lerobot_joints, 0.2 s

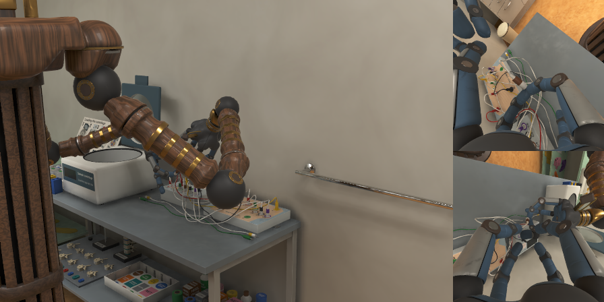R joints 64 51 -80 122 87 -81 8, 560 -84 297, 0 71 -71, 71 49 50, 44, tips 0 -32 179, 32 0 179, 0 32 179, -32 0 179. L joints 59 41 -86 117 74 -79 49, 560 10 198, -1 -70 -72, -100 1 0, 0, tips 0 8 163, 115 0 177, 0 -8 163, -116 0 177. Torso joints 431. Base. Camera -650 -1413 755, 71 66 -24, 68 -73 -1
{"right_j1.pos": 63.5, "right_j2.pos": 50.9, "right_j3.pos": -80.0, "right_j4.pos": 122.2, "right_j5.pos": 87.5, "right_j6.pos": -81.4, "right_j7.pos": 7.7, "right_grip.pos": 23, "right_thumb_x.pos": 0.0, "right_thumb_y.pos": -32.1, "right_thumb_z.pos": 179.4, "right_index_x.pos": 32.2, "right_index_y.pos": -0.3, "right_index_z.pos": 178.9, "right_middle_x.pos": -0.3, "right_middle_y.pos": 32.0, "right_middle_z.pos": 178.7, "right_ring_x.pos": -32.4, "right_ring_y.pos": 0.1, "right_ring_z.pos": 179.2, "left_j1.pos": 59.2, "left_j2.pos": 40.9, "left_j3.pos": -86.3, "left_j4.pos": 116.8, "left_j5.pos": 74.5, "left_j6.pos": -78.5, "left_j7.pos": 48.6, "left_grip.pos": 0, "left_thumb_x.pos": 0.0, "left_thumb_y.pos": 7.7, "left_thumb_z.pos": 162.8, "left_index_x.pos": 115.1, "left_index_y.pos": 0.0, "left_index_z.pos": 176.7, "left_middle_x.pos": -0.1, "left_middle_y.pos": -7.8, "left_middle_z.pos": 162.9, "left_ring_x.pos": -115.6, "left_ring_y.pos": 0.1, "left_ring_z.pos": 176.6, "t1.pos": 431.4, "forward.pos": 0.0, "left.pos": 0.0, "turn_left.pos": 0.0}

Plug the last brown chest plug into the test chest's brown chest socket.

{"right_j1.pos": 61.8, "right_j2.pos": 48.3, "right_j3.pos": -82.9, "right_j4.pos": 121.3, "right_j5.pos": 82.9, "right_j6.pos": -79.3, "right_j7.pos": 8.0, "right_grip.pos": 23, "right_thumb_x.pos": 0.0, "right_thumb_y.pos": -31.9, "right_thumb_z.pos": 179.3, "right_index_x.pos": 32.3, "right_index_y.pos": -0.3, "right_index_z.pos": 178.8, "right_middle_x.pos": -0.3, "right_middle_y.pos": 31.3, "right_middle_z.pos": 178.9, "right_ring_x.pos": -32.4, "right_ring_y.pos": 0.0, "right_ring_z.pos": 179.3, "left_j1.pos": 59.4, "left_j2.pos": 40.6, "left_j3.pos": -86.2, "left_j4.pos": 116.7, "left_j5.pos": 74.7, "left_j6.pos": -78.3, "left_j7.pos": 48.6, "left_grip.pos": 0, "left_thumb_x.pos": 0.0, "left_thumb_y.pos": -9.9, "left_thumb_z.pos": 146.4, "left_index_x.pos": 115.1, "left_index_y.pos": 0.0, "left_index_z.pos": 176.6, "left_middle_x.pos": -0.1, "left_middle_y.pos": 18.3, "left_middle_z.pos": 137.4, "left_ring_x.pos": -115.5, "left_ring_y.pos": 0.1, "left_ring_z.pos": 176.6, "t1.pos": 431.3, "forward.pos": -0.1, "left.pos": 0.0, "turn_left.pos": 0.0}
